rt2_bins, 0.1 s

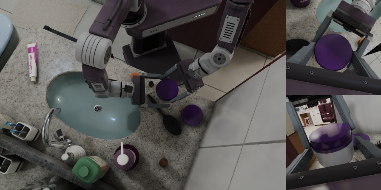R 399 -150 84, 33 92 -21, 94 -34 0, 110. L 400 -146 120, 0 -61 -79, -100 0 0, 91. Camera 594 -332 1005, -23 9 -97, 35 94 0

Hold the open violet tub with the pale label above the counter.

0 128 129 127 128 128 128 70 128 128 128 128 128 128 70
